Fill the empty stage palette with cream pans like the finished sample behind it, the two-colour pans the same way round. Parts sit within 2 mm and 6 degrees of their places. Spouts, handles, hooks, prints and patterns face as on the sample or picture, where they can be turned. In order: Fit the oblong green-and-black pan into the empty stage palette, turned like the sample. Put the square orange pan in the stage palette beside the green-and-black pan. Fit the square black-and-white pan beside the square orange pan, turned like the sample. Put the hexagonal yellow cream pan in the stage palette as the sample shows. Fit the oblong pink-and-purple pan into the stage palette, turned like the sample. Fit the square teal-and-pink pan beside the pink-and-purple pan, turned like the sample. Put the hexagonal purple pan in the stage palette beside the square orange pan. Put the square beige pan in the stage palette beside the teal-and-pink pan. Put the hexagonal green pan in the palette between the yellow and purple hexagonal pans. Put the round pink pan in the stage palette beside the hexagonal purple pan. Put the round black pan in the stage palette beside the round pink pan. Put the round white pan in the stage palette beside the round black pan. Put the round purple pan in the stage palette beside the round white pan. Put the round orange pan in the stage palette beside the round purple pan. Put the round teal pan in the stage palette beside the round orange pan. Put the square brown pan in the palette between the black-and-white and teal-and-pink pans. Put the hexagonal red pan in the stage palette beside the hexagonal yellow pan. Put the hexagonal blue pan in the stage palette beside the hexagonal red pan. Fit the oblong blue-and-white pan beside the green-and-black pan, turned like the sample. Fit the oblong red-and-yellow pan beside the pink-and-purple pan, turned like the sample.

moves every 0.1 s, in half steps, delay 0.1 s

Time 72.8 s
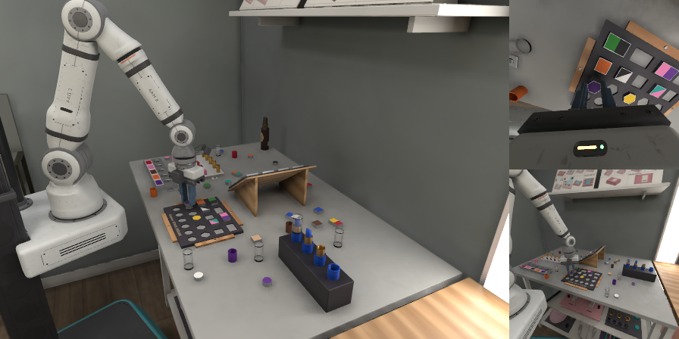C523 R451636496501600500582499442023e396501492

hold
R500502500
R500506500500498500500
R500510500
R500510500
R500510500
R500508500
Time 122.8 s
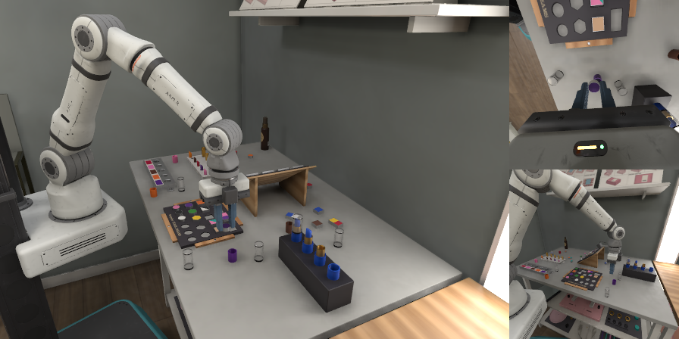C523 R480619439501600499591500542021e409509470

R425512577
R425518577
R425526577
R427530575
R435538566
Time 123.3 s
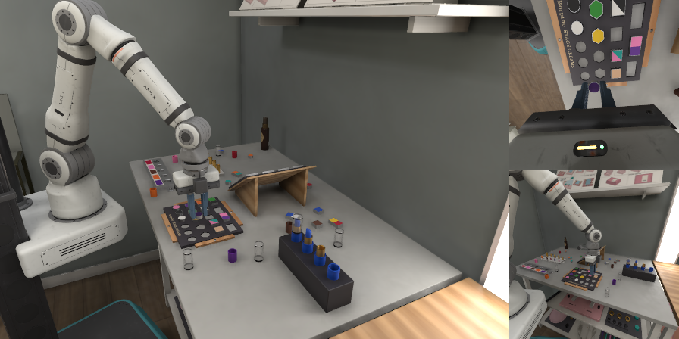C523 R461625459500600499591500542021e396502480

R446542553
R465542536
R479538521
R490528511
R497518504
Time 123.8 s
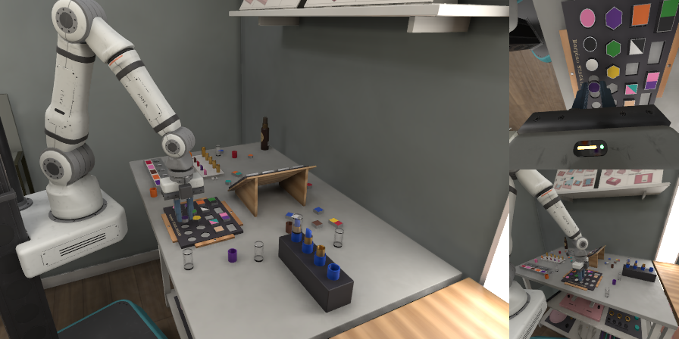C523 R452635468500600500591500542021e397502482

R500508500
hold
R500500500
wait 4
R500504498
R500508498
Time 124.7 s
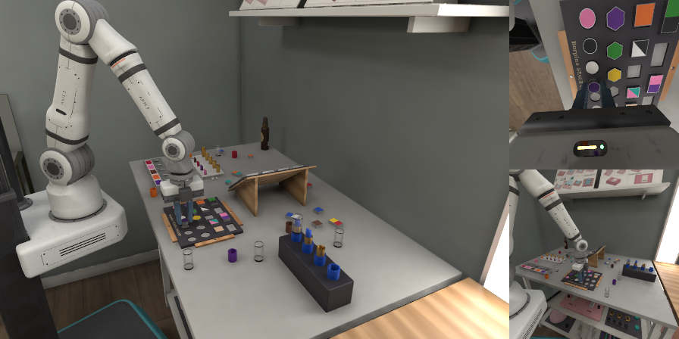C523 R452636468500600500591500542021e399503481

R500510498
R500510500
R500510500
R500508500
R500506500
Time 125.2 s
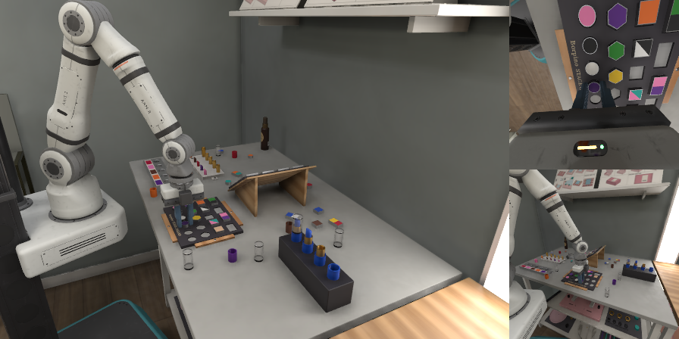C523 R452639468500600500591500542021e401503481

hold
hold
R500502500500500500510
R500502500500500500506
hold
R500500500
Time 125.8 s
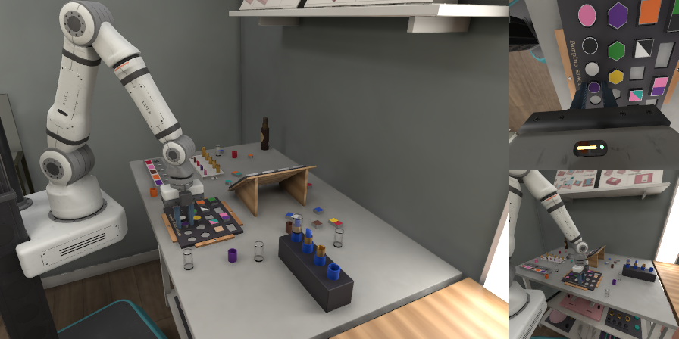C523 R452639468500600500591500542027e401504481

hold
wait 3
R500486502
R501470506500500500508
R506460519
R512460532
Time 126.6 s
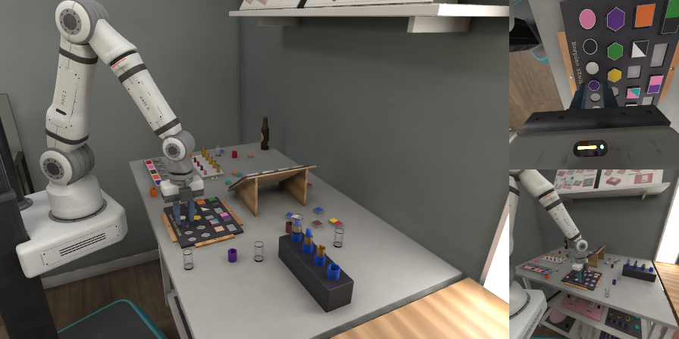C523 R452634470500600500591500542028e397502482

R519460551
R525462568
R529466587
R533472597
R535478604
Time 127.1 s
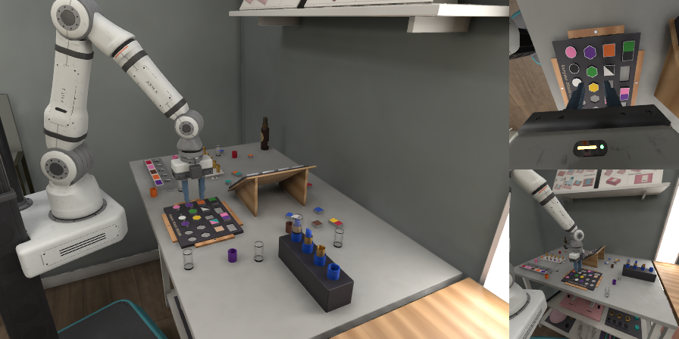C523 R458625486500600499591500542035e393500488

R536482606
R536486606
R537490604
R537492604
R536494606
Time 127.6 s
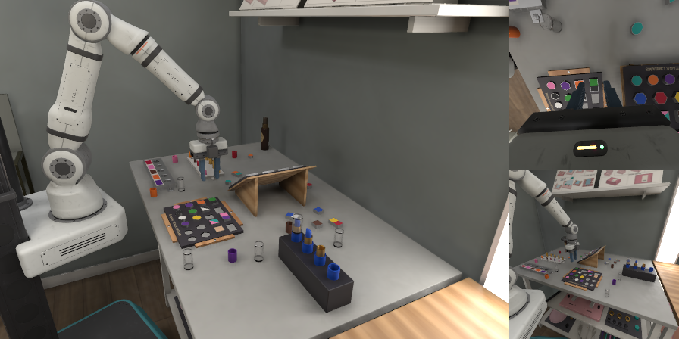C523 R469621516500600499591500542035e399503498

R536498606
R537500604
R537500604
R536500606
R534502606
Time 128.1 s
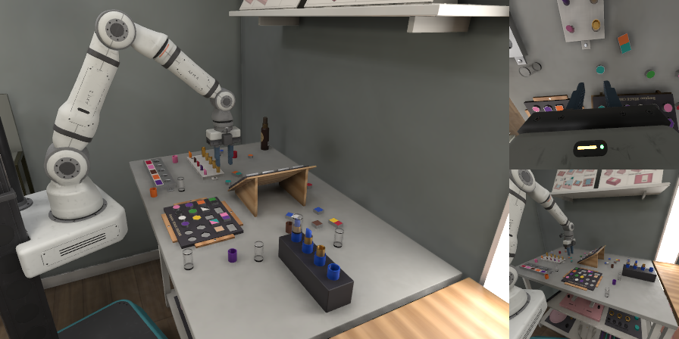C523 R478620544500600500591500542035e409509511

R535504604
R537506604
R537508604
R535510604
R535510604
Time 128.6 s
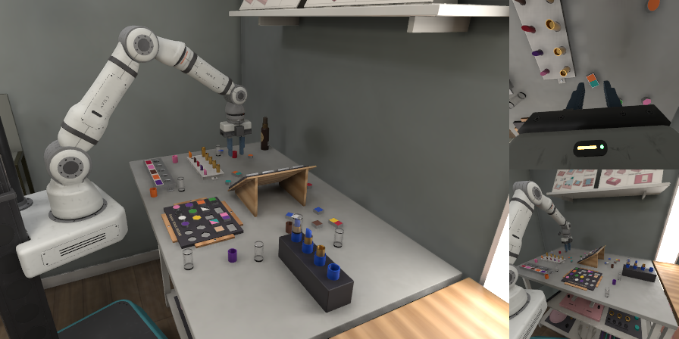C523 R488622572500600500591500542035e419521526

R535512604
R535514604
R535516600
R532520593
R526524576
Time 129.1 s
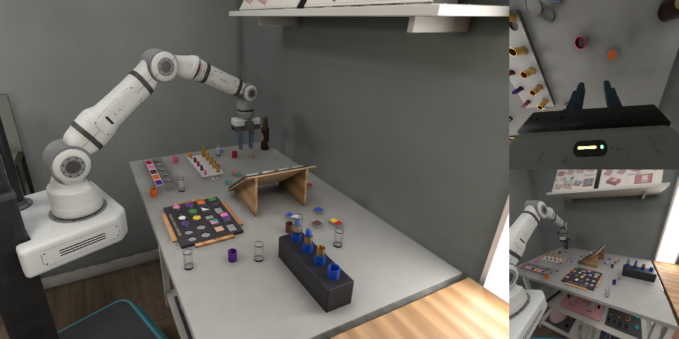C523 R497626598500600500591500542035e428539542

R520526561
R515528540
R509530525
R503524510
R502516502
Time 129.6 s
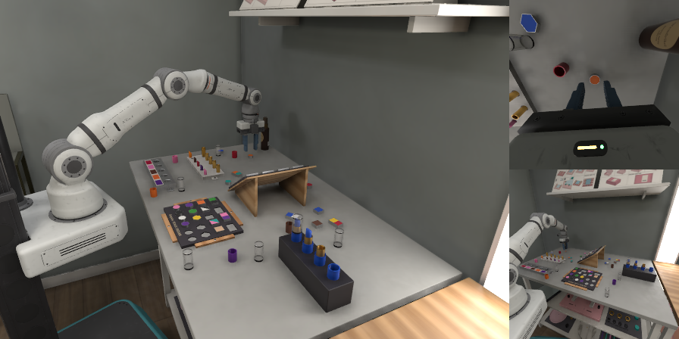C523 R500633608500600500591500542035e432552549

hold
R500502500
hold
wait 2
R498508500
R498518500
